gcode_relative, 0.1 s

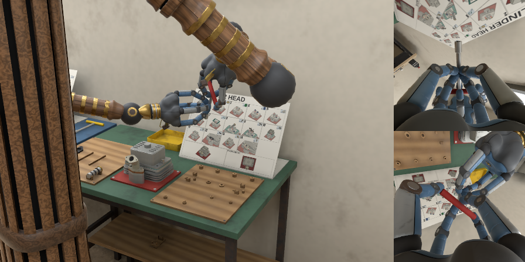R 611 46 321, 21 50 -84, 38 75 54, 99, tips 0 -61 178, 13 0 178, -1 57 178, -10 0 177. L 617 89 261, 91 -42 1, 42 89 -17, 4, tips 0 11 177, 12 -4 176, 1 -13 177, -12 1 177. Base. Camera -500 -1137 807, 61 70 -36, 75 -66 0

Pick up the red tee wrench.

T1 G91 G1 X0.0 Y0.0 Z0.0 A0.0 B0.0 C0.0 S83.8
T2 G91 G1 X0.0 Y0.0 Z0.0 A0.0 B0.0 C0.0 S0.0
T2 M100 (thumb) -2.0 7.0 4.0
T2 M100 (index) 19.0 -3.0 19.0
T2 M100 (middle) 9.0 -15.0 12.0
T2 M100 (ring) -17.0 5.0 14.0
